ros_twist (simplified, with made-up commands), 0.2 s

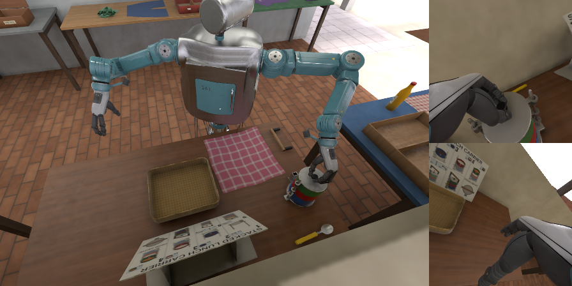R 440 -380 1076, 0 0 -100, 100 0 0, 96, tips 15 -12 123, 21 106 124, 4 106 125. L 426 491 970, 26 -22 -94, -82 -57 -9, 16, tips 15 -29 125, 21 -58 125, 4 -62 125. Base. Camera 887 177 1664, -60 -14 -79, -24 97 1

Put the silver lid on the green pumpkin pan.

right_twist: {linear: {x: 0.000, y: 0.000, z: 0.000}, angular: {x: 0.00, y: 0.00, z: 0.00}}
right_gripper: {position: 0.096}
right_thumb: {thumb_x: 0.000, thumb_y: 0.000, thumb_z: 0.000}
right_index: {index_x: 0.000, index_y: 0.000, index_z: 0.000}
right_middle: {middle_x: 0.000, middle_y: 0.000, middle_z: 0.000}
left_twist: {linear: {x: 0.000, y: -0.001, z: 0.007}, angular: {x: 0.00, y: 0.00, z: 0.00}}
left_gripper: {position: 0.019}
left_thumb: {thumb_x: 0.000, thumb_y: 0.055, thumb_z: 0.011}
left_index: {index_x: 0.001, index_y: -0.037, index_z: 0.008}
left_middle: {middle_x: -0.002, middle_y: -0.033, middle_z: 0.010}
cmd_vel: {linear: {x: 0.000, y: 0.000}, angular: {z: 0.00}}
